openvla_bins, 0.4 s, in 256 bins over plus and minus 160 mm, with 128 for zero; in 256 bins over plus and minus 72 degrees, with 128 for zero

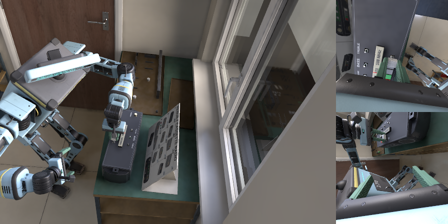R -456 228 1370, 19 -25 95, 7 97 24, 108. L -288 136 1581, -14 65 75, -99 -17 -4, 23. Base. Camera 1461, 13 -65 -75

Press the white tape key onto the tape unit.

128 128 128 128 128 128 251 127 131 132 128 128 128 36 128 128 128
